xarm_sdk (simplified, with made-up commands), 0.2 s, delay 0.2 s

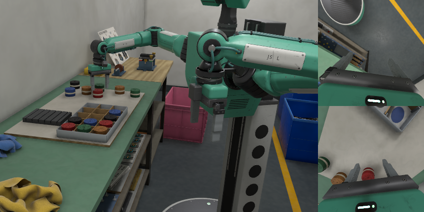R 470 -509 92, 0 1 -100, 95 31 0, 70. L 356 466 268, 0 0 -100, 0 100 0, 110. Base. Camera 726 1153 594, -32 -89 -34, -95 32 5
right.set_servo_cartesian([470.4, -509.1, 92.5, 180.0, -0.3, 107.8])
right.set_gripper_position(541)
left.set_servo_cartesian([356.3, 465.6, 268.3, -179.9, -0.1, -180.0])
left.set_gripper_position(850)
base.move(0.0, 0.0, 0.0)

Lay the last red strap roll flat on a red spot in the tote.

right.set_servo_cartesian([469.4, -588.0, 87.5, 180.0, 0.0, 107.8])
left.set_servo_cartesian([356.3, 465.4, 268.4, -179.9, -0.1, -180.0])
base.move(-0.1, -0.2, 0.0)
